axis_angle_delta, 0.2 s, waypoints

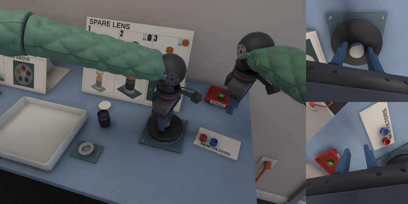R 880 -153 109, 0 0 -100, -98 21 0, 32. L 762 31 57, -1 0 -100, -100 4 1, 45. Camera 328 -138 585, 65 33 -69, 46 -89 1

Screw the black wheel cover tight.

right position: 0.0 0.0 0.0; rotation: -0.91 0.14 0.39 0.1
left position: 0.0 0.0 -0.1; rotation: 0.03 -0.17 0.98 2.5; gripper: 0.5
